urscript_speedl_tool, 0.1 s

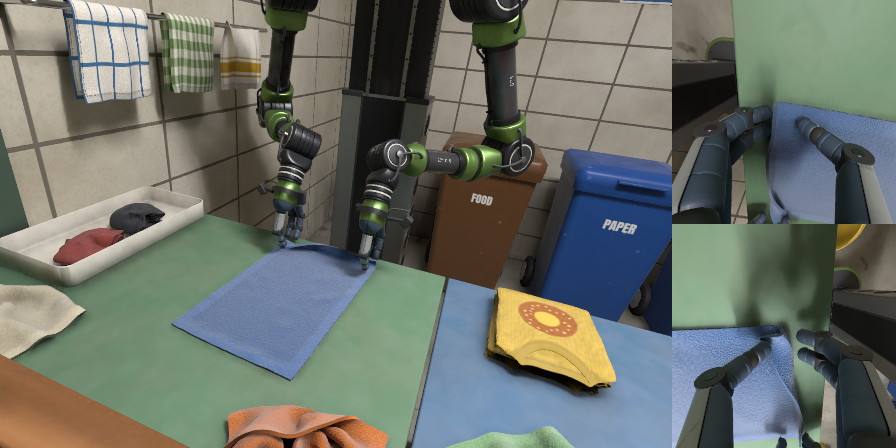R -84 443 841, 2 100 6, 36 -7 93, 28, tips 0 -23 145, 12 22 147, -12 22 147. L 113 444 765, 3 100 6, -36 7 -93, 28, tips 0 23 145, 12 -22 146, -12 -22 146. Base. Camera 1273, 4 43 90, 100 -8 0

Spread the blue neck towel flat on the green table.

speedl(in_tool([0.001, -0.008, -0.040, 0.00, 0.00, 0.00]), a=5) # right
rq_move(200) # right
set_thumb([0.000, 0.000, 0.000]) # right
set_index([0.000, 0.000, 0.000]) # right
set_middle([0.000, 0.000, 0.000]) # right
speedl(in_tool([-0.001, 0.009, -0.031, -0.09, -0.01, 0.00]), a=5) # left
rq_move(198) # left
set_thumb([0.000, 0.000, 0.000]) # left
set_index([0.000, 0.000, 0.000]) # left
set_middle([0.000, 0.000, 0.000]) # left
set_base([0.000, 0.000, 0.00])
